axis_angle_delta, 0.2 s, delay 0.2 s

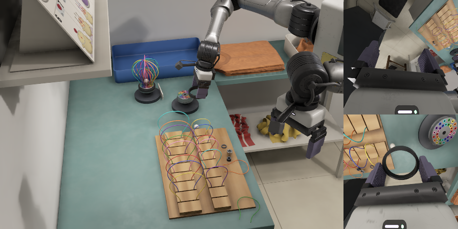R 343 -469 994, 18 -9 -98, -47 -88 -1, 79. L 620 213 1327, 0 0 -100, 0 -100 0, 94. Base. Camera 1278 666 1976, -46 -65 -60, -80 59 -3

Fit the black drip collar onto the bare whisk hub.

right position: -2.4 -9.2 -0.4; rotation: -0.95 -0.13 -0.30 0.3; gripper: 6.0
left position: 0.0 0.0 0.0
